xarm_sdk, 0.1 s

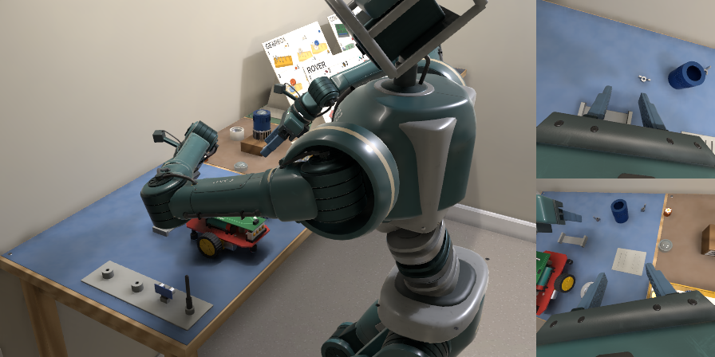R 448 -228 138, 61 27 -74, 41 -91 0, 68. L 603 8 73, 59 1 -81, 1 -100 -1, 48. Base. Camera -257 911 745, 47 -75 -47, -85 -52 0
right.set_servo_cartesian([447.7, -227.5, 137.7, -179.8, -42.1, 23.9])
right.set_gripper_position(524)
left.set_servo_cartesian([602.8, 8.1, 73.0, -179.6, -36.0, 0.2])
left.set_gripper_position(369)
base.move(0.0, 0.0, 0.0)

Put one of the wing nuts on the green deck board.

right.set_servo_cartesian([452.8, -245.7, 137.6, -180.4, -42.6, 25.8])
left.set_servo_cartesian([626.2, -19.0, 58.0, -179.6, -36.0, 3.2])
base.move(0.0, -0.1, 0.0)
